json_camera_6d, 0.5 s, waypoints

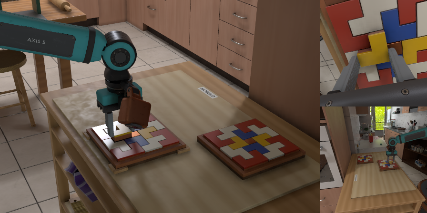R -105 60 1256, 0 88 47, 87 -23 43, 50. Camera 704, 0 -88 -47
{"arm": {"position": [-0.105, 0.060, 1.256], "rotation": [-0.486, -0.411, 0.771, 0.874, -0.230, 0.428], "gripper": 0.050}}

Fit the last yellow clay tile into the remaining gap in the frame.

{"arm": {"position": [-0.105, 0.071, 1.261], "rotation": [-0.486, -0.412, 0.771, 0.874, -0.230, 0.428], "gripper": 0.044}}
